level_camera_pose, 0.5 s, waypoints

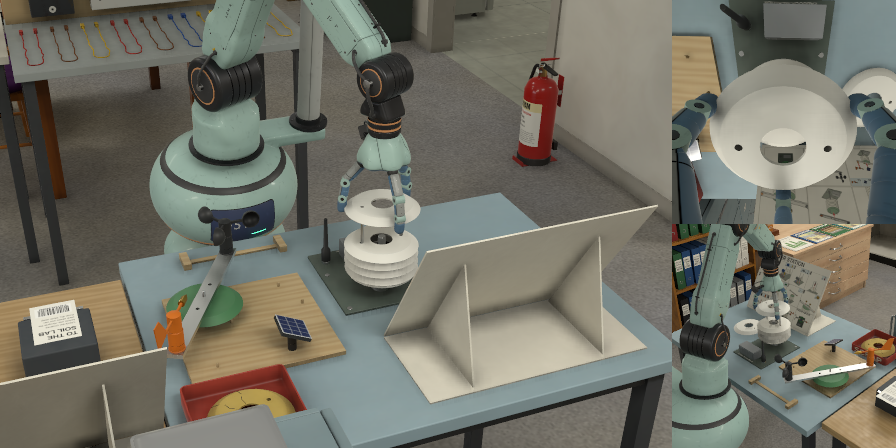R 85 798 1476, 1 100 -1, 99 -1 -15, 131, tips 0 -75 147, 64 36 147, -64 36 148. Base. Camera 979, 0 49 87, 100 0 0
R521700619501600499599499485131t500500500i500500500m500500500 B500500500

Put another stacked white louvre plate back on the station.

R521712619501600499599499485116t500504501i496496501m505497501
